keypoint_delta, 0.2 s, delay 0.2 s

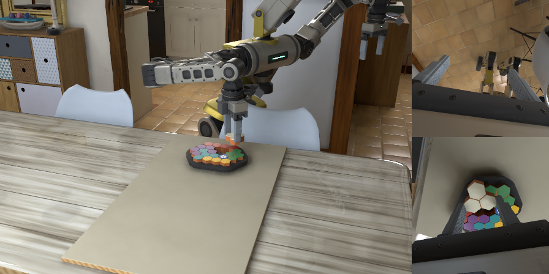R 79 552 1268, 1 100 0, 40 -1 -92, 56. L 635 396 1680, 0 100 0, -75 0 -66, 110. Base. Camera 645, 0 40 91, 100 1 0

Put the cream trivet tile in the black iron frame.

R462514483514500496481501506 L500500500500500500500500500 B500500500
